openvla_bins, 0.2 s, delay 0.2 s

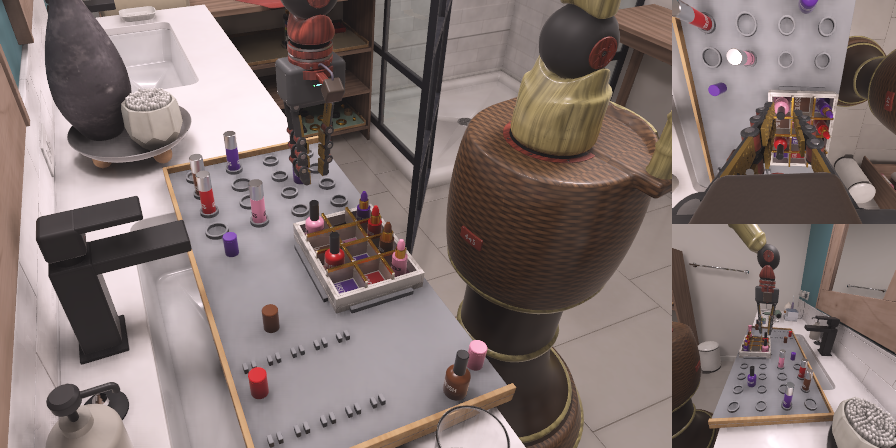R -38 -95 886, -1 78 63, 89 -27 35, 25. Base. Camera 648, 0 -78 -63

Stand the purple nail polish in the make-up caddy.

121 113 158 129 110 114 60 128 128 128
